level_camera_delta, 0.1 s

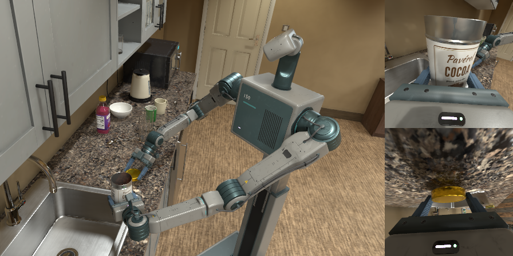R -186 994 1195, -44 67 -60, 81 0 -59, 83. L -187 869 900, -47 18 86, 88 0 48, 77. Camera 1028, 6 50 86, 99 -11 0

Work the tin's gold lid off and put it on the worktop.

R499517502500500500490 L500500500500500500490
